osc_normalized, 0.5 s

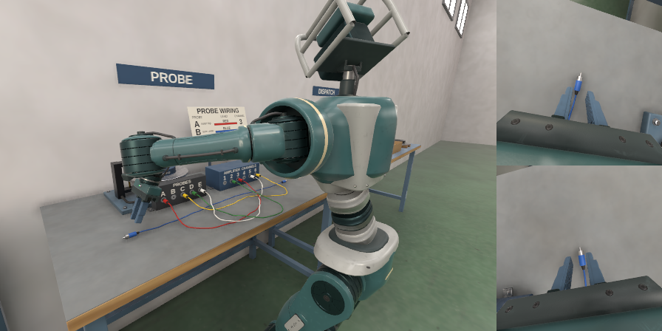R 506 -372 60, 2 -42 -91, -100 -4 0, 26. L 499 428 63, 0 42 -91, 100 4 1, 26. Base. Camera -268 647 436, 70 -67 -26, -69 -73 1

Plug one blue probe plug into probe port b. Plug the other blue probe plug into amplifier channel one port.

[-0.006, 0.009, -0.172, 0.001, 0.001, -0.053, 0.53, -0.012, 0.099, -0.165, 0.000, -0.001, -0.050, 0.53, 0.000, 0.000, 0.000]
